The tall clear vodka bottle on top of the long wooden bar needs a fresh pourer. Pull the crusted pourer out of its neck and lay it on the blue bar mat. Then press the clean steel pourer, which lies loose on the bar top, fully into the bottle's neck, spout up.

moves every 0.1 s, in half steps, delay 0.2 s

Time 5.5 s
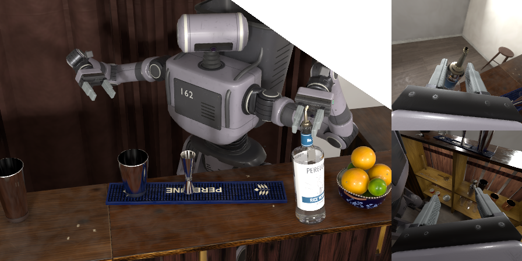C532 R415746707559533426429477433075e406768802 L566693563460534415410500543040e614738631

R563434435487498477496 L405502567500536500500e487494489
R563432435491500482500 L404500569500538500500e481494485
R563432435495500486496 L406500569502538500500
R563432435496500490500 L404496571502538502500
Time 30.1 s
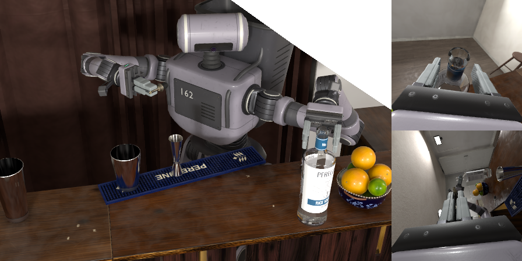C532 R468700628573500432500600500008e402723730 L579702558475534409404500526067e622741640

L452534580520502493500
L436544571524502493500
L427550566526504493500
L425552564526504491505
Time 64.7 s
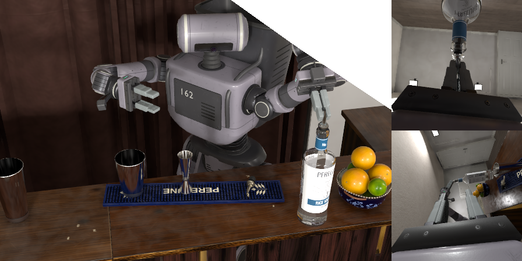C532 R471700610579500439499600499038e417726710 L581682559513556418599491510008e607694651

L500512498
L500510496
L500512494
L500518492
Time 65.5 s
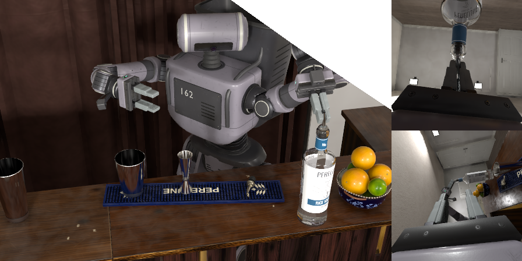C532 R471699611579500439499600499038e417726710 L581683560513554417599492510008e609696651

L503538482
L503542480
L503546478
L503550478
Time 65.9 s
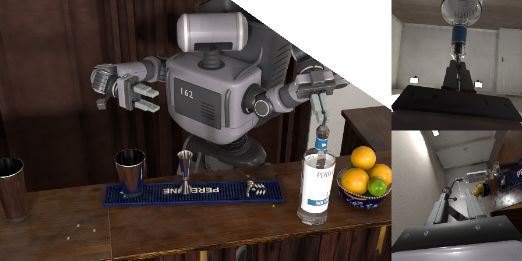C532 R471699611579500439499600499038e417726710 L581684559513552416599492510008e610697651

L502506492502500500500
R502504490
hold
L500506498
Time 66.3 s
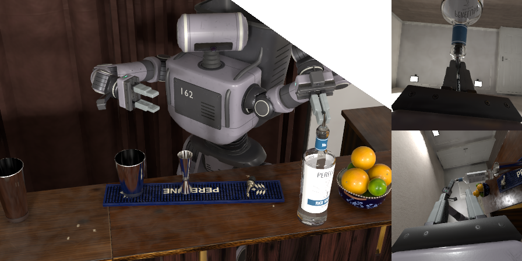C532 R471700610579500439499600499038e417726710 L581684559512551415599492510008e610697651

hold
hold
L500502498
L500498502
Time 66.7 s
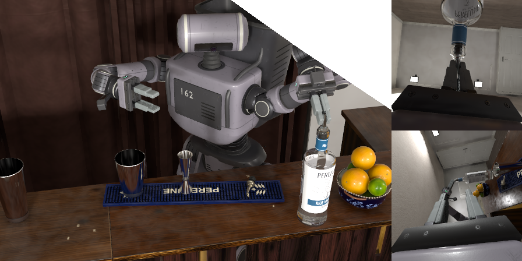C532 R471700610579500439499600499038e417726710 L581684559512552415599492510008e610697651

hold
hold
hold
hold
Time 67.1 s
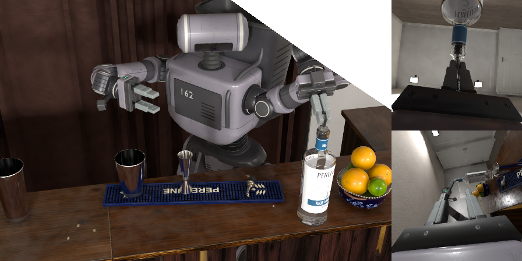C532 R471700610579500439499600499038e417726710 L581684559512552416599492510008e610696652

hold
L500500500
L500502500500500500534
hold
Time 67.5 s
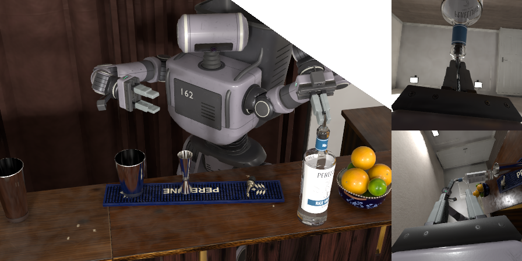C532 R471700610579500439499600499038e417726710 L581684559512552416599492510008e610696652

hold
hold
hold
hold
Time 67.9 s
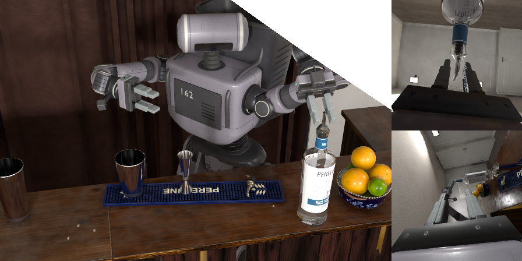C532 R471700610579500439499600499038e417726710 L581684559512552416599492510042e610697652

L500498502
L500494510
L497488524
L494478546
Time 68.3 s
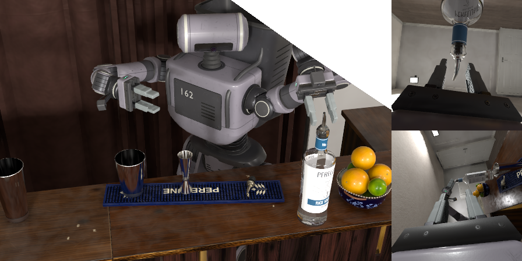C532 R471700610579500439499600499038e417726710 L581684559512553416599492510042e610697652

L491472566
L488472578
L488480578
L491488558
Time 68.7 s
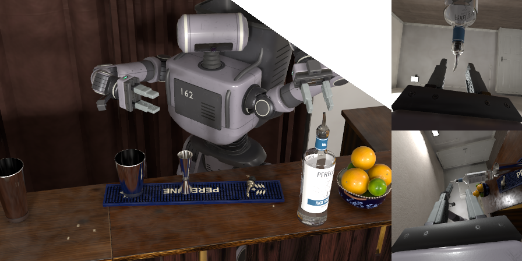C532 R471700610579500439499600499038e417726710 L579679570512552416599492510042e611695656

L494494536
L497498514
L500500504
hold
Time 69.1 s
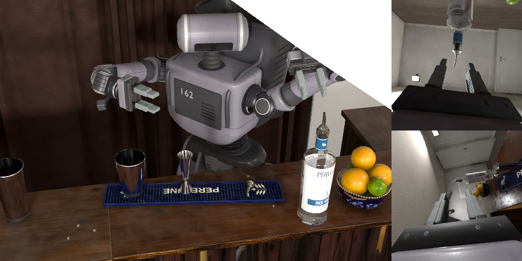C532 R471700610579500439499600499038e417726710 L578677581512552416599492510042e613694662

hold
hold
hold
hold
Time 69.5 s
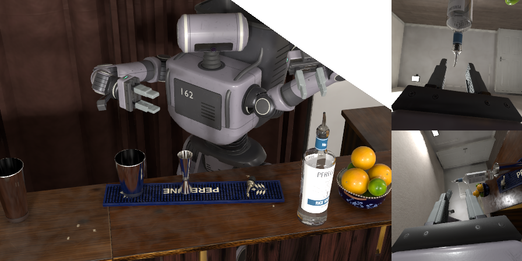C532 R471700610579500439499600499038e417726710 L578677581512552416599492510042e613694662

hold
hold
hold
hold
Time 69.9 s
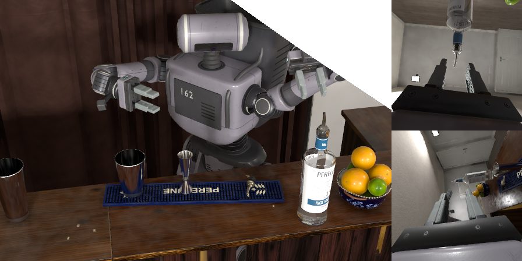C532 R471700610579500439499600499038e417726710 L578677581512552416599492510042e613694662

hold
hold
hold
hold
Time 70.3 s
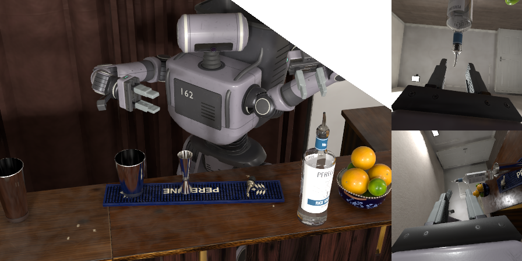C532 R471700610579500439499600499038e417726710 L578677581512552416599492510042e613694662

done
